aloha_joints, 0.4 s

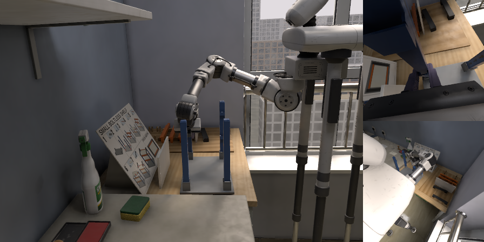R joints 20 115 -108 105 -81 111 164, 682 78 129, 3 -71 -71, -100 -3 0, 22. Torso joints 674. Base. Camera 552 1347 579, 12 -95 -28, -99 -11 -5
[0.355, 2.001, -1.893, 1.828, -1.416, 1.933, 2.870, 0.20, 0.674, 0.000, 0.000, 0.000]

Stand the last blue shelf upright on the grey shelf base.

[0.347, 1.982, -1.913, 1.828, -1.431, 1.920, 2.881, 0.10, 0.674, 0.000, 0.000, 0.000]
